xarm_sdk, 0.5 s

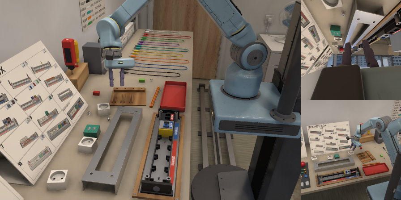R 559 228 990, -11 47 -87, -92 -38 -9, 26. Base. Camera 332 1052 1405, 10 -86 -50, -99 -12 1
arm.set_servo_cartesian([558.8, 227.9, 989.5, -174.0, 28.5, -64.9])
arm.set_gripper_position(305)
base.move(0.0, 0.0, 0.0)

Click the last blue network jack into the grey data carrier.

arm.set_servo_cartesian([683.5, 165.6, 981.4, -170.5, 8.0, -49.2])
base.move(0.0, -0.2, 0.0)
